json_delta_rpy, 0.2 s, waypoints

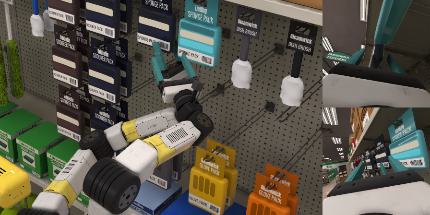R 533 47 1562, 43 83 36, 89 -46 0, 85. L 666 194 1540, -5 40 91, 99 13 0, 80. Camera -566 -950 2274, 63 59 -51, 70 -72 3

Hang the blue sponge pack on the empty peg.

{"right": {"position": {"x": 0.2, "y": 0.1, "z": -0.1}}, "left": {"position": {"x": 0.0, "y": -0.5, "z": -1.0}, "rotation": {"roll": -0.1, "pitch": 0.4, "yaw": 0.0}}}
